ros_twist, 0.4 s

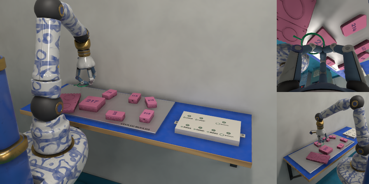R 435 62 108, -2 -9 -100, 36 -93 8, 3, tips 0 -10 133, 8 5 132, -7 5 133. Base. Camera -583 -606 584, 85 33 -40, 36 -93 0

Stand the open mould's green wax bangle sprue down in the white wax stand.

twist: {linear: {x: -0.026, y: -0.287, z: 0.055}, angular: {x: -0.48, y: 0.01, z: -0.18}}
gripper: {position: 0.000}
thumb: {thumb_x: 0.000, thumb_y: 0.000, thumb_z: 0.000}
index: {index_x: 0.000, index_y: 0.000, index_z: 0.000}
middle: {middle_x: 0.000, middle_y: 0.000, middle_z: 0.000}
cmd_vel: {linear: {x: 0.000, y: 0.000}, angular: {z: 0.000}}
